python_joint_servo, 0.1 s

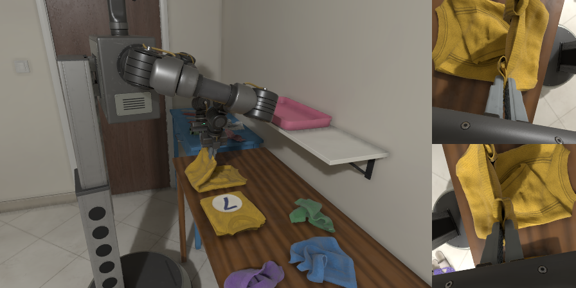R joints 72 21 -100 117 -64 -26 97, 395 -58 162, 4 29 -96, 99 -16 -1, 5. L joints 82 22 -113 112 -52 -13 75, 413 74 162, -5 -29 -96, -99 16 1, 5. Torso joints 864. Base. Camera -108 -1109 699, 41 83 -38, 90 -44 1
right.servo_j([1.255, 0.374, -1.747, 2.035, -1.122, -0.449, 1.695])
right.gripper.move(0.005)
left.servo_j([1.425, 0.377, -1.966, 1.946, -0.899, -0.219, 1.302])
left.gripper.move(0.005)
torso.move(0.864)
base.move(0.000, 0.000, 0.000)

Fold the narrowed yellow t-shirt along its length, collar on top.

right.servo_j([1.254, 0.375, -1.747, 2.033, -1.121, -0.448, 1.693])
right.gripper.move(0.004)
left.servo_j([1.424, 0.377, -1.966, 1.944, -0.899, -0.217, 1.301])
left.gripper.move(0.003)
base.move(0.000, 0.000, 0.001)
